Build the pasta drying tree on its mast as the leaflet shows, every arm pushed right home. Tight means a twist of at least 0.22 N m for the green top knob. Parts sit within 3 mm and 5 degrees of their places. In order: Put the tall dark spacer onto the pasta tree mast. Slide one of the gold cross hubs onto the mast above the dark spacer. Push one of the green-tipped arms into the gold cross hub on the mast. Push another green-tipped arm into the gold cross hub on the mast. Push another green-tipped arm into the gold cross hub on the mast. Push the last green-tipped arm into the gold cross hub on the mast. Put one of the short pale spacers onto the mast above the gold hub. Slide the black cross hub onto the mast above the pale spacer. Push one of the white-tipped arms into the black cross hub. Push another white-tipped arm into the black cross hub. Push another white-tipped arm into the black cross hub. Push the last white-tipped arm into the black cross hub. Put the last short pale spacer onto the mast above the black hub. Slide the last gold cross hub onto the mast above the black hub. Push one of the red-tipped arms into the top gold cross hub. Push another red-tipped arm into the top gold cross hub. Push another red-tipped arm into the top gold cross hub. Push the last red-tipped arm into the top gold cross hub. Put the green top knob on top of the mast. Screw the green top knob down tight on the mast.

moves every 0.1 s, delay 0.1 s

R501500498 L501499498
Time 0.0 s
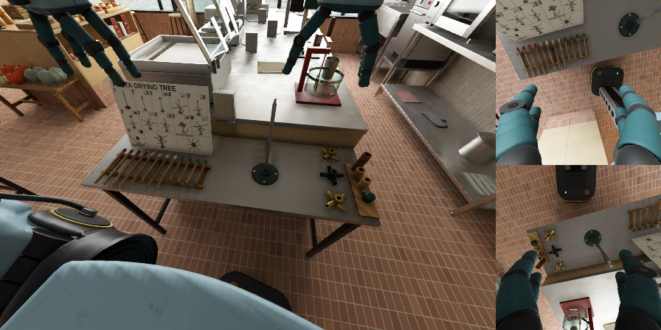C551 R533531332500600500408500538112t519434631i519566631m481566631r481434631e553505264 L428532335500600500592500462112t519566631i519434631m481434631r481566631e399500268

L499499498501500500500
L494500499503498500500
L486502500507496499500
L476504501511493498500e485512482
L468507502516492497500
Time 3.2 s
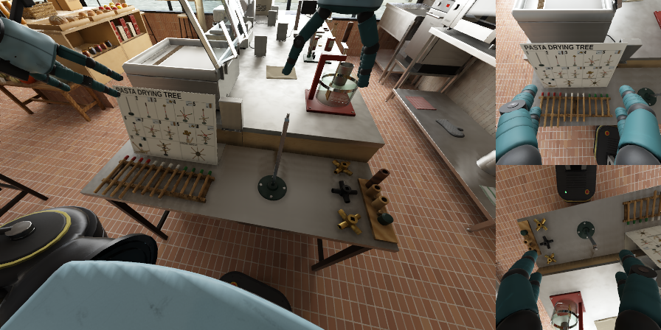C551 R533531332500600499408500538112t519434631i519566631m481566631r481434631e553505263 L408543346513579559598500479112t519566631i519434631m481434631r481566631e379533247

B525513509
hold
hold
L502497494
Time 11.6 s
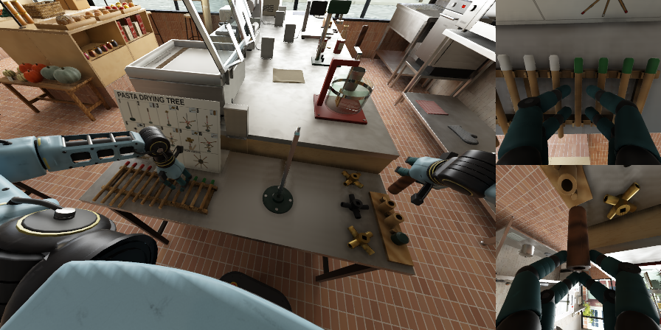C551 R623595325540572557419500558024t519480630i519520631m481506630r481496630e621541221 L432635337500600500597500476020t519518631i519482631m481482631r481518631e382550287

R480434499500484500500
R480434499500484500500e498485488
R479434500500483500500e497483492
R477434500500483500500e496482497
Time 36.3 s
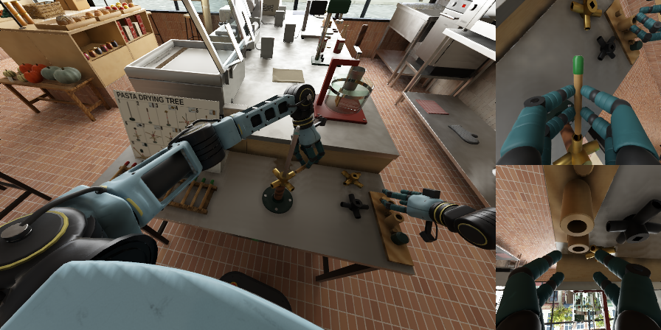C551 R622626316503572569400500505045t518469631i519531631m481530631r481470631e621552209 L551610343532589467544455422005t519510630i519489631m481489631r481510630e469568320

L493499498
L493500496
L493500495
L493500495
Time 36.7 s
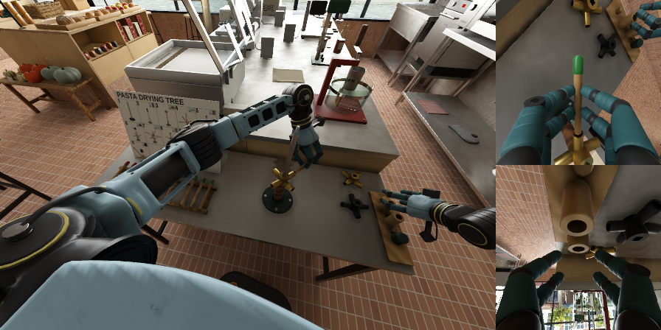C551 R622626316503572569400500505045t518469631i519531631m481530631r481470631e621552209 L549610342532589466543455422005t519510630i519489631m481489631r481510630e467569320

L493500495
L493500495
L493500496
L492500496
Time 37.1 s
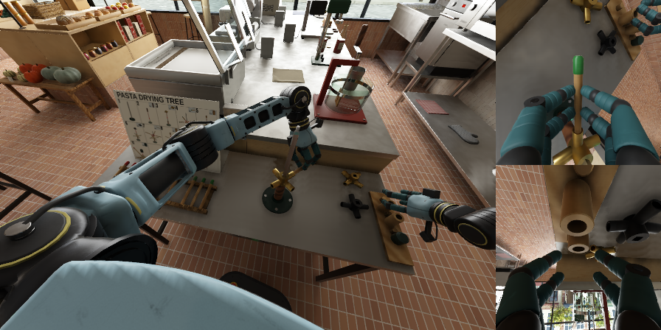C551 R622626316503572569400500505045t518469631i519531631m481530631r481470631e621552209 L547610341532589467543455422005t519510630i519489631m481489631r481510630e464571321

L492500495
L492500495
L493500495
L493500496
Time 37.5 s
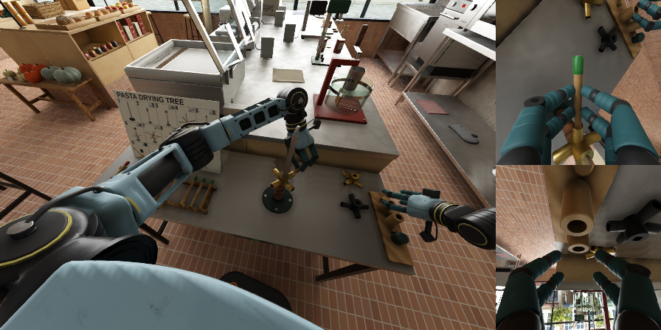C551 R622626316503572569400500505045t518469631i519531631m481530631r481470631e621552209 L545610340532589467543455422005t519510630i519489631m481489631r481510630e461572321

L493500496i500532479m500532479
L493500496
L493500495
L493500495
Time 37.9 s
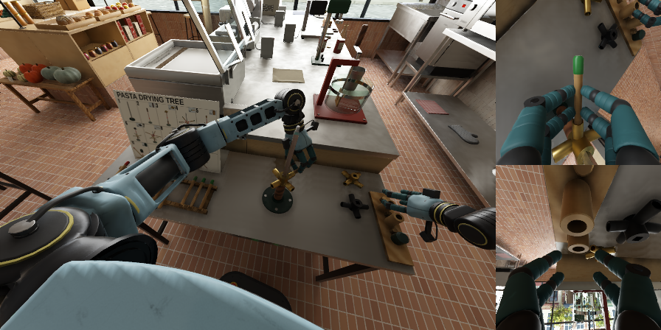C551 R622626316503572569400500505045t518469631i519531631m481530631r481470631e621552209 L543611338532589466543455422005t519510630i519489631m481489631r481510630e458573322

L493500495
L493500495
L499499499
hold
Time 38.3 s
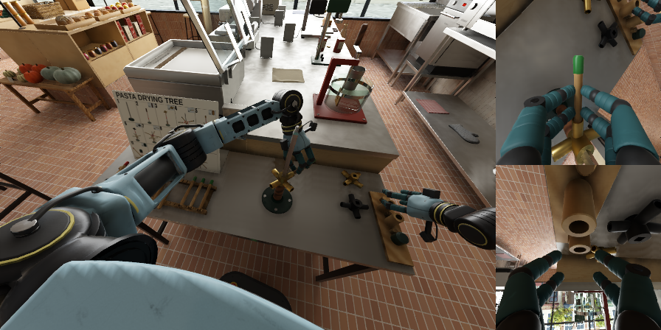C551 R621626316503572569400500505045t518469631i519531631m481530631r481470631e620552208 L542611337532589466543455422005t519510630i519489631m481489631r481510630e456574321

hold
hold
hold
L498499499
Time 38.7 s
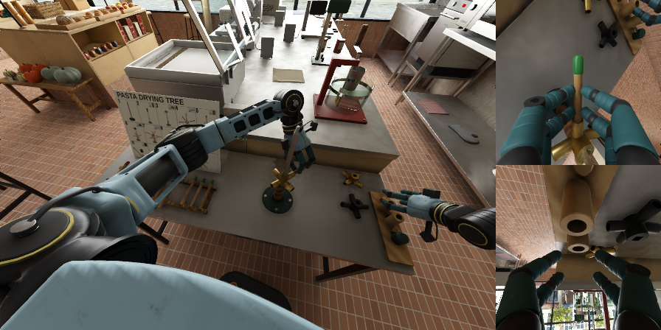C551 R622626316503572569400500505045t518469631i519531631m481530631r481470631e621552208 L543611338532589466543455422005t519510630i519489631m481489631r481510630e458573321

Lt500490496i500519490m500519490r500483491
Lt500499499i500502499m500502499r500498499
Lt500502500i500498500m500498500r500502500
Lt500504500i500496500m500496500r500504500
Lt500506500i500495500m500494500r500506500
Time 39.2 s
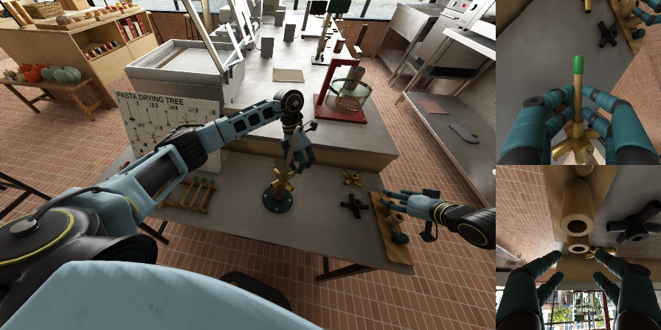C551 R622626316503572569400500505045t518469631i519531631m481530631r481470631e621552208 L543611338532589466543455422009t519512630i519487631m481487631r481512631e458573322

Lt500506500i500495500r500506500
L499497501
L498492504t500501501
L499485510501498501500t500500501
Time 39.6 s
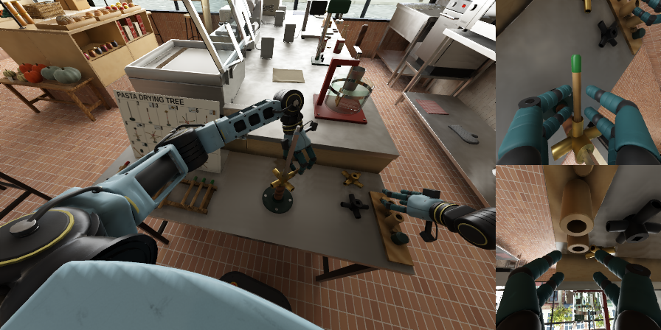C551 R622626316503572569400500505045t518469631i519531631m481530631r481470631e621552209 L543610338532589466543455422020t519518630i519482631m481482631r481518631e458573322

L502480521502495502500
L496481530503492503500
L478488537504490504500
L457494534505488505500
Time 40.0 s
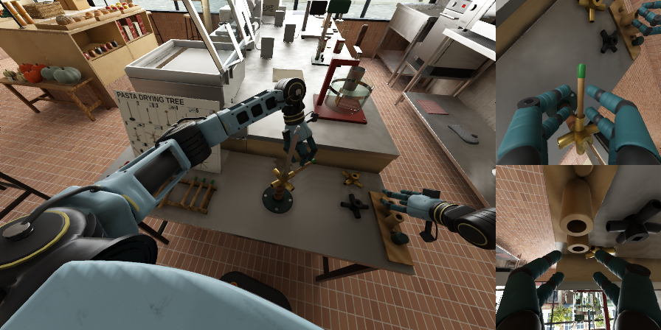C551 R622626316503572569400500505045t518469631i519531631m481530631r481470631e621553209 L542604346531590470549458424020t519518631i519481631m481482631r481519631e460567323

L441498523506486506500
L434500509505486507500
L432502496504487507500
L433504488504487507500
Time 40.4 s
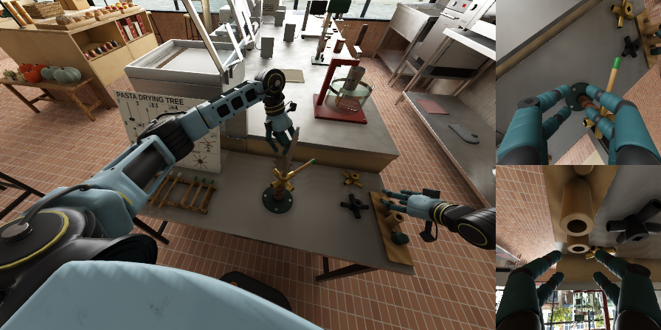C551 R622625316503572569400500505045t518469631i519531631m481530631r481470631e622552208 L523604354529594481564467431020t519518631i519481631m481482631r481519631e441569324

L434509484503487507500
L434513483503488507500
L435517483502488508500
L435519482502488508500
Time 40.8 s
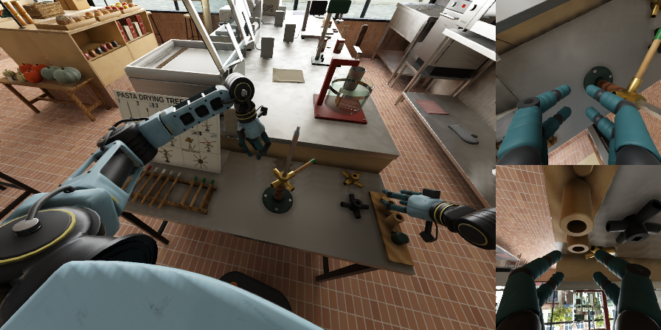C551 R622626316503572569400500505045t518469631i519531631m481530631r481470631e622552209 L500607350524597490576475440020t519518631i519481631m481482631r481519631e418570319

L436520482501488508500
L437520481501488508500
L437521481501488508500
L437521481501488508500
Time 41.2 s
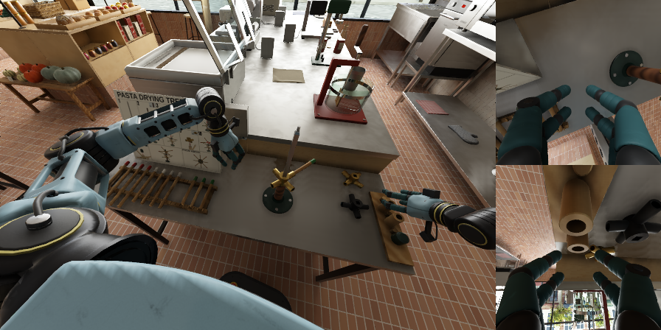C551 R622626316503572569400500505045t518469631i519531631m481530631r481470631e622553209 L478614344516599496586484452020t519518631i519481631m481482631r481519631e400567309

L436521482501488508500
L437520482500488508500
L437520482500488508500
L444524484500489507500
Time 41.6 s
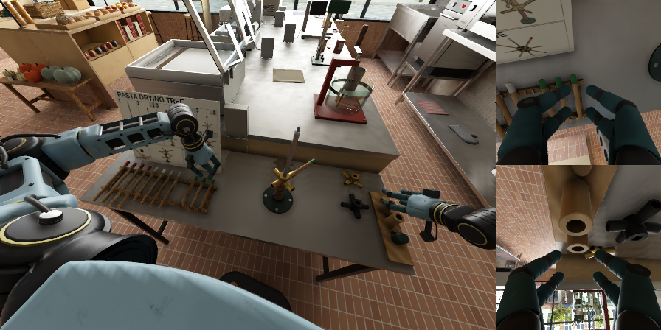C551 R622625316503572569400500505045t518469631i519531631m481530631r481470631e622553209 L456621339507600500594493465020t519518631i519481631m481481631r481519631e387557295

L455530487500491506500
L471533491500494504500
L485529495
L494521498
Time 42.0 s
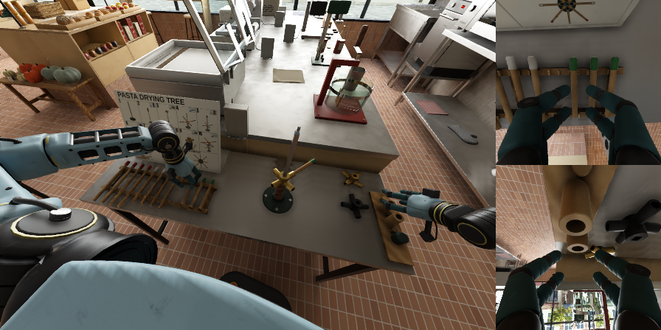C551 R622625316503572569400500505045t518469631i519531631m481530631r481470631e622553209 L441632335501600500597499475020t519518631i519481631m481481631r481519631e383553290

hold
hold
hold
hold
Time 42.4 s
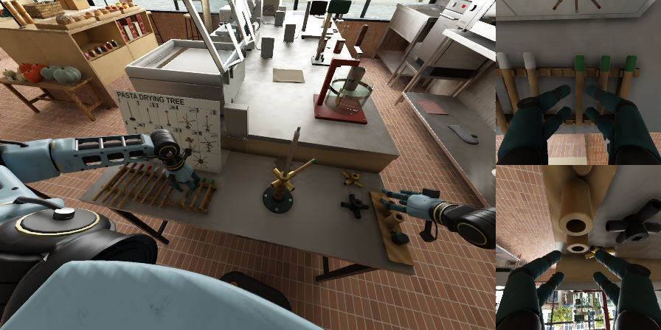C551 R622626316503572569400500505045t518469631i519531631m481530631r481470631e622553209 L440636335500600500597500475020t519518631i519481631m481481631r481519631e383554290

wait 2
L501500499
hold
L501500499
hold
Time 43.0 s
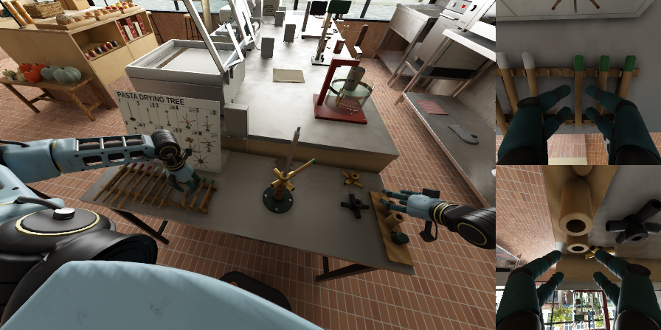C551 R622626316503572569400500505045t518469631i519531631m481530631r481470631e622552209 L440636334500600500597500475020t519518631i519481631m481481631r481519631e383554290

hold
L500503500
L500508499500499500500t500494500i500505500m500505500r500496500
L500511499
L500511499t500494500i500505500m500505500r500496500
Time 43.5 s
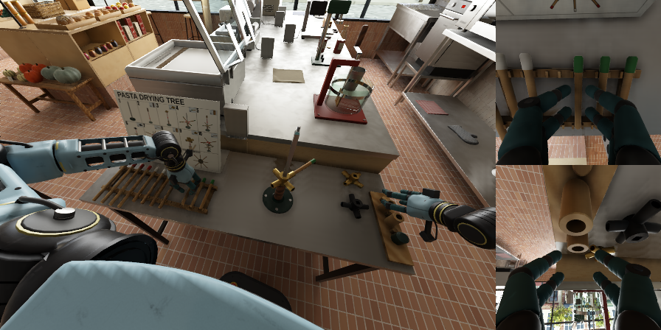C551 R622626316503572569400500505045t518469631i519531631m481530631r481470631e622552209 L440638335500600500597500476013t519514631i519484631m481484631r481516631e384555291

L500508499t500494500i500505500m500505500r500496500
Lt500494500i500505500m500505500r500496500
Lt500499500i500501500m500501500r500496501
Lr500496501
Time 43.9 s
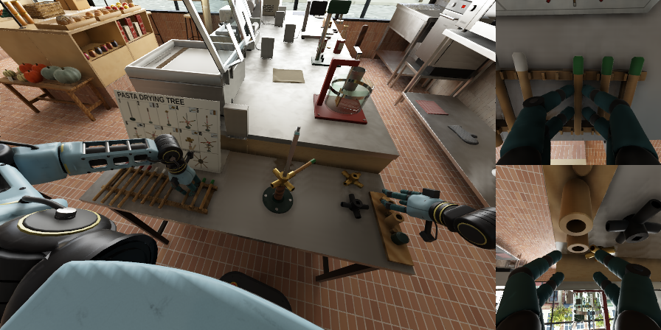C551 R622626316503572569400500505045t518469631i519531631m481530631r481470631e622553209 L441640335500600500597500476008t519511632i519487632m481487632r481513631e384556292

Lt500496498i500503499m500503499r500499500
L499499499t500487495i500515494m500515494r500488494
L499494499t500480490i500527486m500527486r500476486
L500486499500501500500t500476487i500534479m500534479r500469480
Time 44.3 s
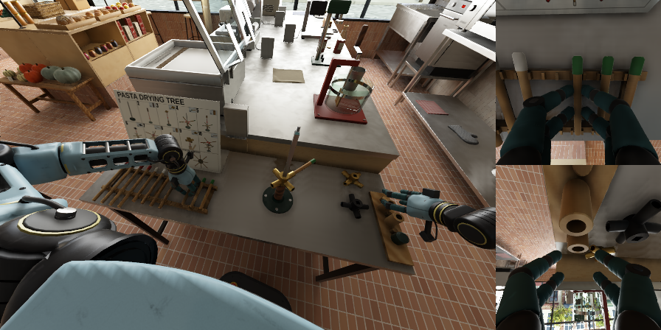C551 R622626316503572569400500505045t518469631i519531631m481530631r481470631e622553209 L441640334500600500597500476006t519510631i519487631m481488631r481510631e384556291

L504474498500504501500r500471481
L509465496501508502500
L516463493502514503500m500532480
L523467491502519503500
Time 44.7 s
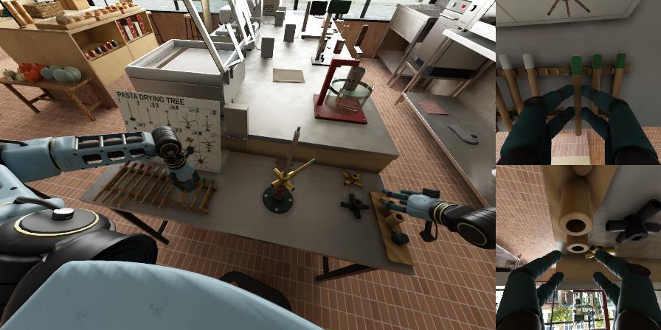C551 R622625316503572569400500505045t518469631i519531631m481530631r481470631e622553209 L443629334498600502595502468005t519509631i519488631m481489631r481510630e384554291

L528472489502522504500
L531476489503523504500
L533480488503523503500
L535485487503523503500
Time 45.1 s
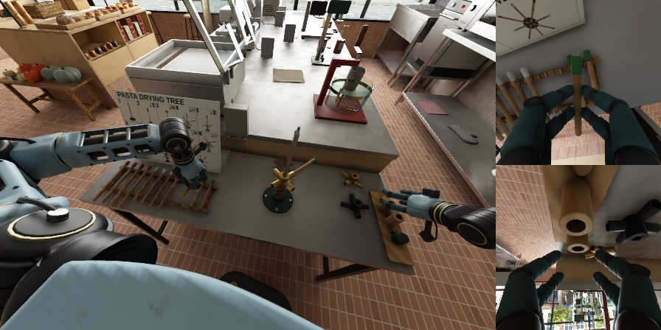C551 R622626316503572569400500505045t518469631i519531631m481530631r481470631e622552209 L454620330495600506582508444005t519509631i519488631m481489631r481510630e387558296

L537487487503523503500
L539489487504523503500
L540489487504522502500
L540490486504522502500
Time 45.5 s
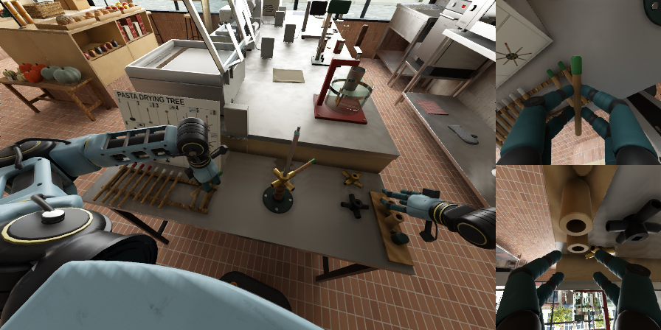C551 R622626316503572569400500505045t518469631i519531631m481530631r481470631e622552209 L467616326494599512563513424005t519509631i519488631m481489631r481510630e396567305

L540489485504523501500
L540489484505523501500e537514524
L540489484505523501500e537508524
L539490482505523501500e538499524
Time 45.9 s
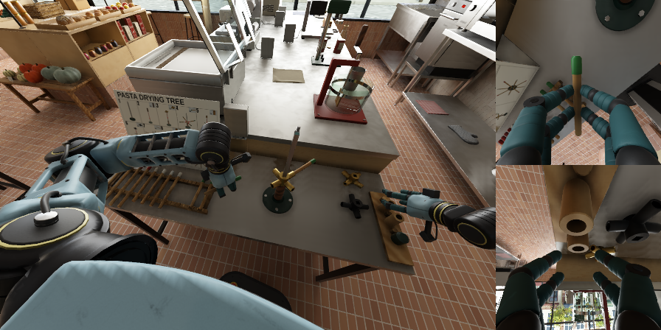C551 R622626316503572569400500505045t518469631i519531631m481530631r481470631e622553209 L481613321496598519540519410005t519509631i519488631m481489631r481510630e408572313

L538490481505523500500e537491523
L537490480504523499500t500479488i500534478r500471481e534482522
L536491479504523499500e535482519
L535492478504523499500e535481517
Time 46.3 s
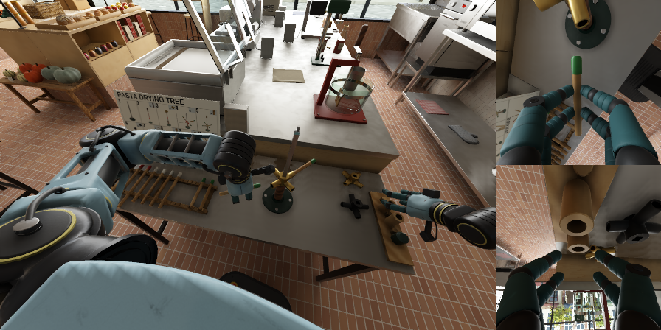C551 R622626316503572569400500505045t518469631i519531631m481530631r481470631e622552209 L495609314502597525513524404005t519509631i519488631m481489631r481510630e421568321

L534493477504523499500e535484514
L533495476504523498500e534489510
L532496475504523498500
L531498475504523497500
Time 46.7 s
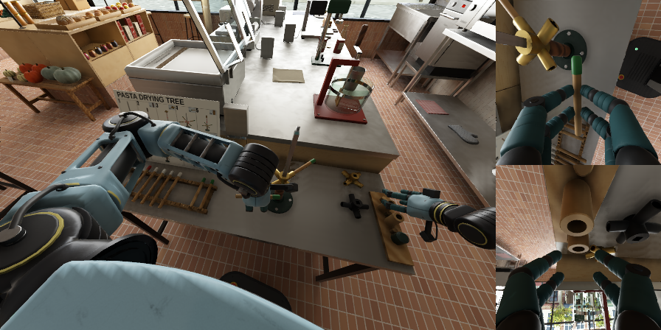C551 R622626316503572569400500505045t518469631i519531631m481530631r481470631e621553209 L507607306511595529486530406005t519509631i519488631m481489631r481510630e434564325

L530499476504523497500
L530499478504523497500
L531499482503523497500
L532499486503523496500
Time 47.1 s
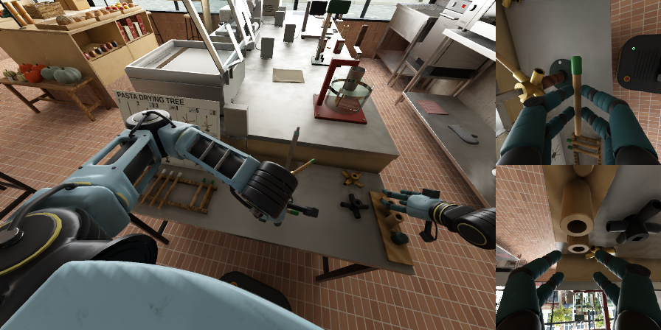C551 R622626316503572569400500505045t518469631i519531631m481530631r481470631e621553209 L519607298521593529461535415005t519509631i519488631m481489631r481510630e445563326

L533500492503523496500
L534500497503523495500
L535500501503523495500
L535499504502523495500
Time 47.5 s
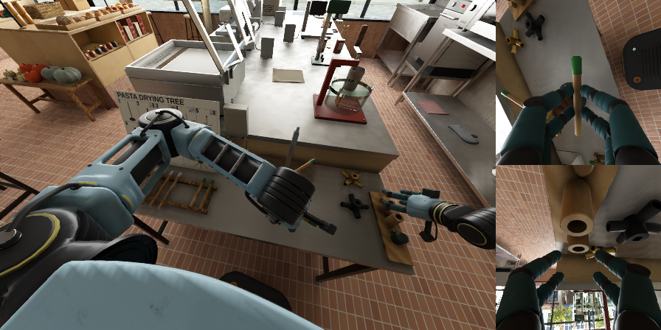C551 R622626316503572569400500505045t518469631i519531631m481530631r481470631e621553209 L532607296533591525441540430005t519509631i519488631m481489631r481510630e451563326

L533500508502521495500t500479489m500532479
L528503511502519495500
L517506513501514496500
L505508513
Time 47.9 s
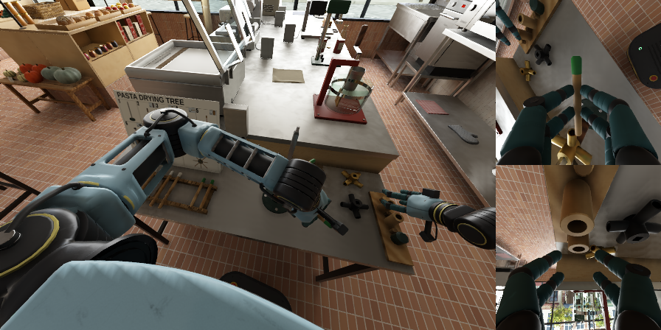C551 R622626316503572569400500505045t518469631i519531631m481530631r481470631e621553209 L542608299542589518428544446005t519509631i519488631m481489631r481510630e452563326

L498506509500503499500
L497503504
hold
L499500500
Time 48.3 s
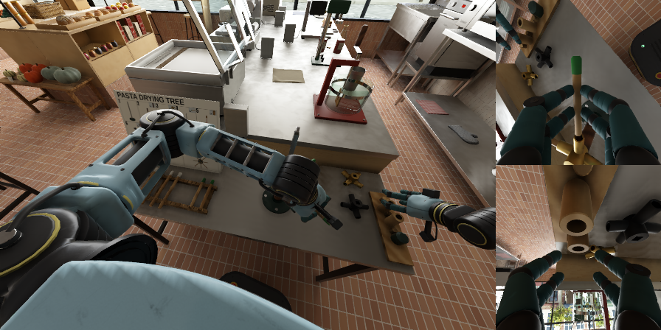C551 R622626316503572569400500505045t518469631i519531631m481530631r481470631e621553209 L542610301543589517427545448005t519509631i519488631m481489631r481510630e450563326

hold
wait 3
L498499499t499480490
hold
hold
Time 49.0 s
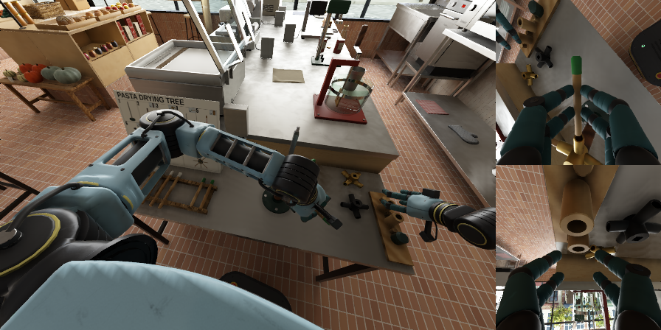C551 R622626316503572569400500505045t518469631i519531631m481530631r481470631e621553209 L542610301543589517427545448005t519509631i519488631m481489631r481510630e450563326

L498500500
hold
hold
L498500500500501500500
L496500501501502500500
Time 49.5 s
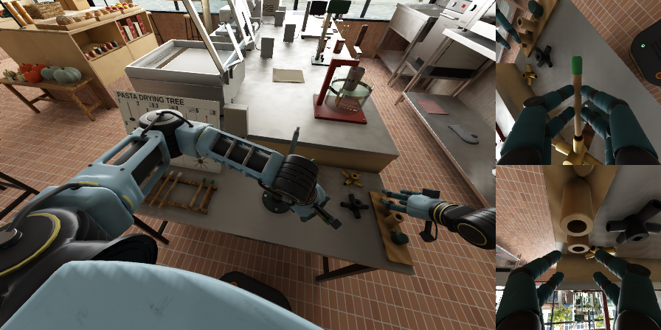C551 R622626316503572569400500505045t518469631i519531631m481530631r481470631e621553209 L542610302543589517427545448005t518509631i519488631m481489631r481510630e449563326

L495501503
L494501504
L494501505500501500500
L495500505
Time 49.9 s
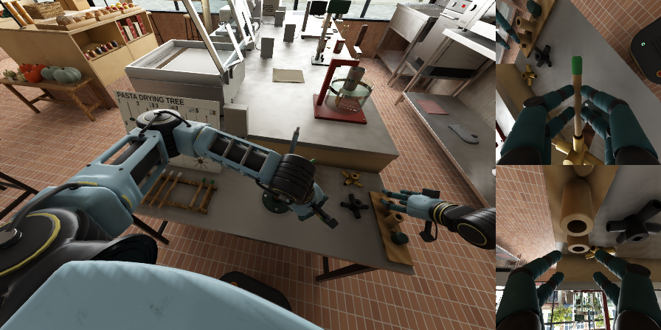C551 R622626316503572569400500505045t518469631i519531631m481530631r481470631e621553209 L541611303543589517426545450005t518509631i519488631m481489631r481510630e447563326

L495500505
L495500505
L495500506
L495500506
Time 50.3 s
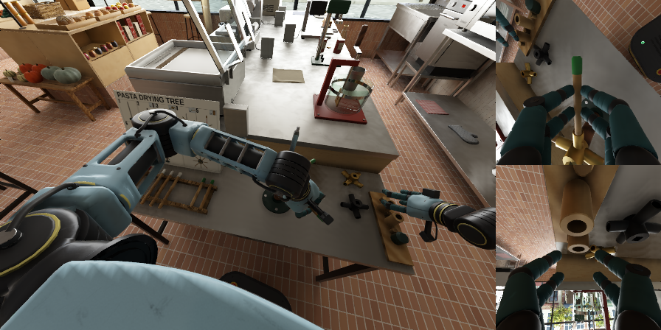C551 R622626316503572569400500505045t518469631i519531631m481530631r481470631e621553209 L539611305543589516426545450005t518509631i519488631m481489631r481510630e445563326

L495500505
L495500505
L495500505
L495500506
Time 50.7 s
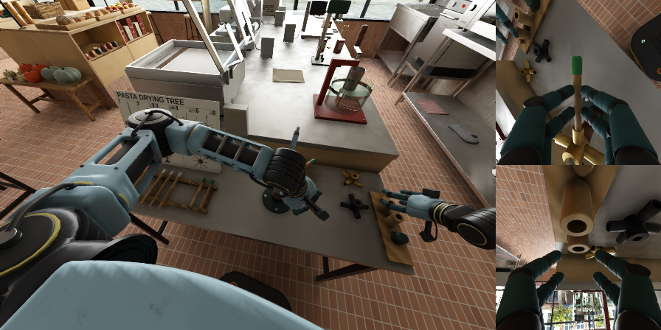C551 R622626316503572569400500505045t518469631i519531631m481530631r481470631e621553209 L538611307543589516426545450005t518509631i519488631m481489631r481510630e443563326

L495501505
L495501505
L495500505
L495500505
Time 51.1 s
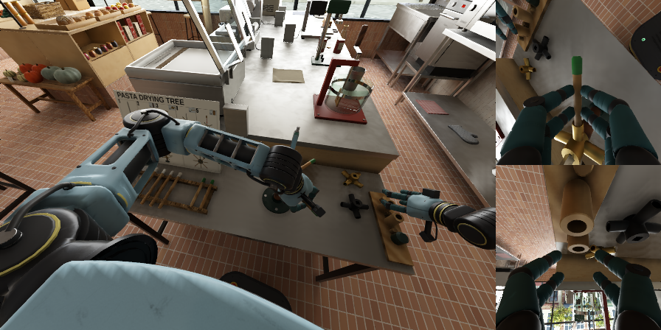C551 R622626316503572569400500505045t518469631i519531631m481530631r481470631e621553209 L537611309543589516426545450005t518509631i519488631m481489631r481510630e441563326

L495500505
L495500506
L499500500t500480490i500534477r500470480
hold
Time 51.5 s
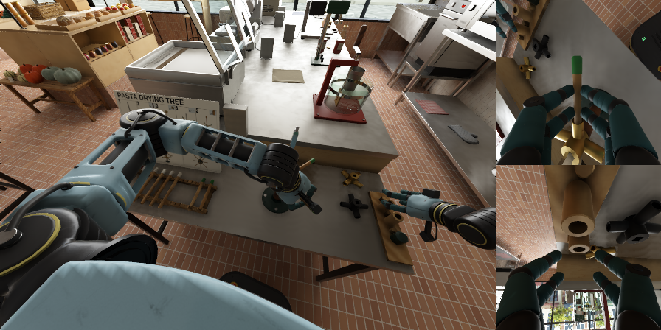C551 R622626317503572570400500505045t518469631i519531631m481530631r481470631e621553210 L536611310544589516426545450005t518509631i519488631m481489631r481510630e439563327

hold
hold
hold
L498499500
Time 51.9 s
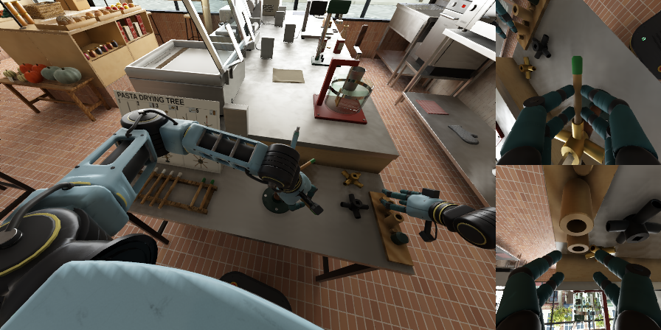C551 R622626316503572569400500505045t518469631i519531631m481530631r481470631e621553209 L536612310543589516426545450005t519509631i519488631m481489631r481510630e440563326

Lt500484493i500528484m500527485r500475485
Lt500494497i500512495m500511495r500490495
Lt500501500i500499500m500499500r500501500
Lt500503500i500497500m500497500r500503500
Lt500504500i500495500m500495500r500504500
